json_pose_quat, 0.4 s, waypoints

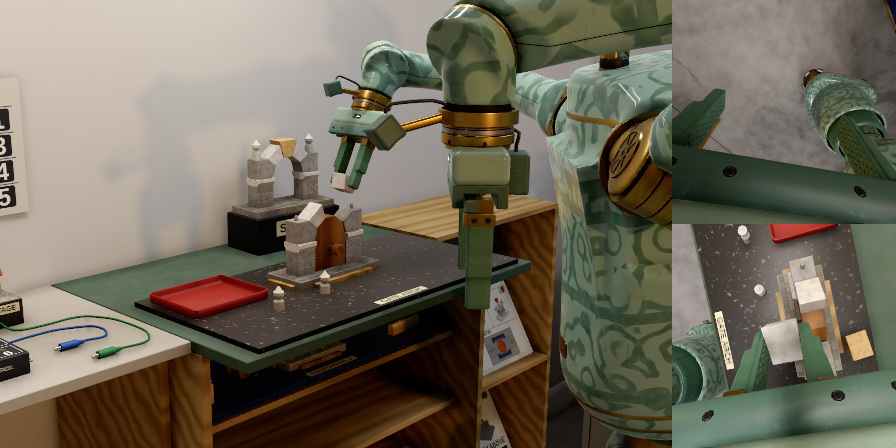R 486 -286 179, 29 35 -89, 77 -64 0, 29. L 319 440 229, 0 0 -100, 0 -100 0, 110. Base. Camera 378 1256 468, 8 -97 -23, -100 -8 0
{"right": {"position": [0.486, -0.286, 0.179], "rotation": [0.100, -0.880, -0.413, -0.212], "gripper": 0.029}, "left": {"position": [0.319, 0.440, 0.229], "rotation": [0.001, 1.000, 0.000, 0.000], "gripper": 0.110}, "base": [0.000, 0.000, 0.000]}

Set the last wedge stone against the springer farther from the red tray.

{"right": {"position": [0.503, -0.325, 0.155], "rotation": [0.129, -0.860, -0.406, -0.280], "gripper": 0.021}, "left": {"position": [0.320, 0.440, 0.229], "rotation": [0.000, 1.000, 0.000, 0.000]}}
